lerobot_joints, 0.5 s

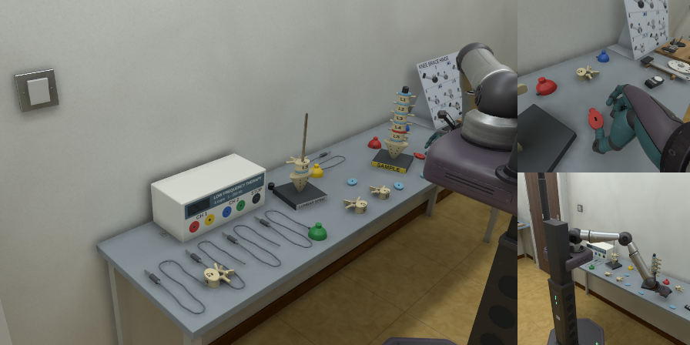R joints 56 90 -18 56 -67 -39 102, 462 -537 27, 48 28 -83, 50 -87 0, 32, tips 15 15 109, 15 80 110, 6 44 74, -10 40 66, -22 40 59. Torso joints 794. Base. Camera -314 1163 817, 62 -63 -46, -70 -72 4
{"j1.pos": 55.7, "j2.pos": 90.2, "j3.pos": -17.8, "j4.pos": 55.8, "j5.pos": -67.4, "j6.pos": -38.9, "j7.pos": 102.2, "grip.pos": 33, "thumb_x.pos": 15.2, "thumb_y.pos": 14.6, "thumb_z.pos": 108.6, "index_x.pos": 15.5, "index_y.pos": 79.6, "index_z.pos": 109.5, "middle_x.pos": 6.3, "middle_y.pos": 43.5, "middle_z.pos": 74.2, "ring_x.pos": -9.8, "ring_y.pos": 40.1, "ring_z.pos": 66.3, "little_x.pos": -21.5, "little_y.pos": 39.5, "little_z.pos": 59.1, "t1.pos": 793.8, "forward.pos": 0.0, "left.pos": 0.0, "turn_left.pos": 0.0}

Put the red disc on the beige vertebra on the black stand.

{"j1.pos": 54.5, "j2.pos": 93.8, "j3.pos": -16.4, "j4.pos": 52.8, "j5.pos": -64.6, "j6.pos": -36.3, "j7.pos": 100.7, "grip.pos": 34, "thumb_x.pos": 14.9, "thumb_y.pos": 14.1, "thumb_z.pos": 108.5, "index_x.pos": 15.4, "index_y.pos": 79.1, "index_z.pos": 109.7, "middle_x.pos": 6.3, "middle_y.pos": 43.6, "middle_z.pos": 73.8, "ring_x.pos": -9.9, "ring_y.pos": 40.1, "ring_z.pos": 66.5, "little_x.pos": -21.3, "little_y.pos": 39.5, "little_z.pos": 59.1, "t1.pos": 793.9, "forward.pos": 0.0, "left.pos": 0.0, "turn_left.pos": 0.0}
